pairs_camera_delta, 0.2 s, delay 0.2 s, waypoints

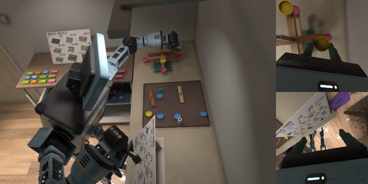R -54 302 909, 13 65 75, -39 73 -56, 110. L 299 -337 1684, 24 18 95, 95 17 -27, 46. Base. Camera 1274, -12 -65 -75

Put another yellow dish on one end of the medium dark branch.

R: position x=+0 y=+0 z=+0 rotation rx=+0.0 ry=+0.0 rz=+0.1 | L: position x=+3 y=-15 z=+17 rotation rx=+0.2 ry=+0.2 rz=+0.1 grip=-7 | base forward=-1 left=+0 turn_left=+0.0
